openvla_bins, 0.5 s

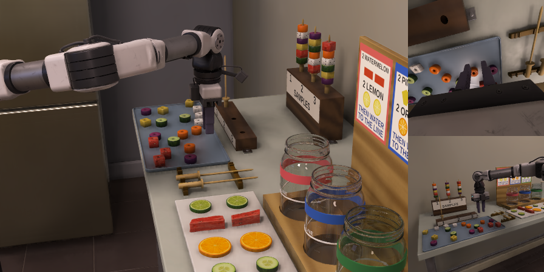R 11 -23 1515, 1 92 38, 18 37 -91, 24. Base. Camera 643, -4 -92 -39

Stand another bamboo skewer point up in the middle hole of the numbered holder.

127 162 58 115 101 194 56 128 128 128
